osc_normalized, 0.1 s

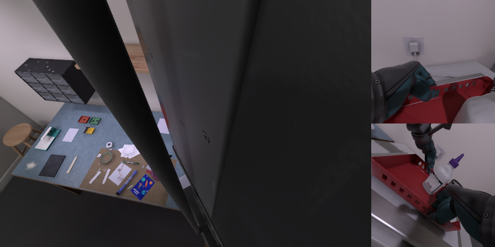R 718 -27 83, 14 1 -99, 59 80 9, 0, tips 15 40 124, 21 52 126, 5 52 124, -12 52 121. L 770 181 87, 47 -32 -82, -59 -80 -3, 0, tips 15 -38 124, 21 -51 125, 4 -51 123, -12 -51 121. Base. Camera -93 -55 1181, 18 55 -82, 89 -44 -10

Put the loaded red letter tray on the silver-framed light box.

[0.000, 0.000, 0.000, 0.000, 0.000, 0.000, 1.00, 0.000, -0.020, 0.001, 0.003, 0.020, 0.000, 0.000, 0.019, 0.000, -0.001, 0.019, 0.000, 0.000, 0.000, 0.000, 0.000, 0.000, 0.000, 0.99, 0.000, 0.008, 0.001, -0.001, -0.019, 0.000, -0.001, -0.019, 0.000, 0.000, -0.019, 0.000, 0.000, 0.000, 0.000]
